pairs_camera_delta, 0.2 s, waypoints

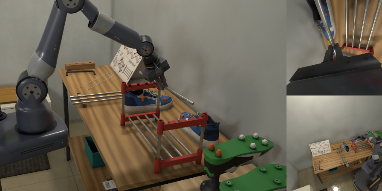R 89 -42 1411, 38 71 60, -76 61 -24, 11. Base. Camera 765, 5 -92 -39

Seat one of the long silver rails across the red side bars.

position x=+35 y=+26 z=-23 rotation rx=-0.2 ry=+6.3 rz=+2.5 grip=-11 | base forward=+0 left=+0 turn_left=+0.0
